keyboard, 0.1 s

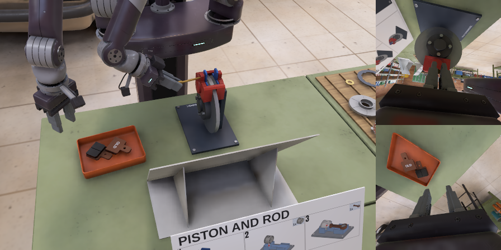R -323 598 586, -10 99 3, -46 -2 -89, 38. L -26 599 754, 75 63 20, -26 0 97, 10. Base. Camera 1619, 1 72 70, 100 -2 0

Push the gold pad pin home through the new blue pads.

L> r1 x10
